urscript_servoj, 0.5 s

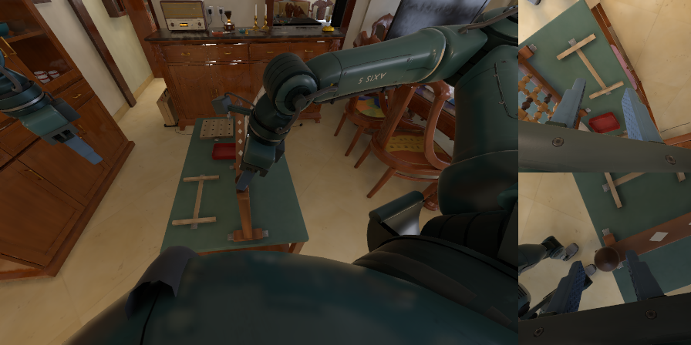R joints 115 52 -103 134 -83 64 -160, 349 -103 362, 18 32 -93, 88 -47 1, 48. L joints 85 38 -66 83 -94 103 -18, 539 207 382, 6 -11 -99, 88 48 0, 44. Torso joints 485. Base. Head -24 48. Camera 102 -32 651, 61 -27 -74, -40 -91 0
servoj([2.0000, 0.9018, -1.8060, 2.3452, -1.4482, 1.1160, -2.7865]) # right
rq_move(143) # right
servoj([1.4873, 0.6665, -1.1508, 1.4412, -1.6458, 1.8060, -0.3205]) # left
rq_move(154) # left
set_torso([0.485])
set_base([0.000, 0.000, 0.0000])
set_head([-0.4161, 0.8359])

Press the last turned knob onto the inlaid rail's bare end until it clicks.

servoj([2.1536, 0.7044, -1.6597, 2.2958, -1.2408, 1.1720, -2.6256]) # right
servoj([1.4895, 0.6651, -1.1506, 1.4415, -1.6453, 1.8080, -0.3186]) # left
set_torso([0.484])
set_head([-0.4137, 0.8357])
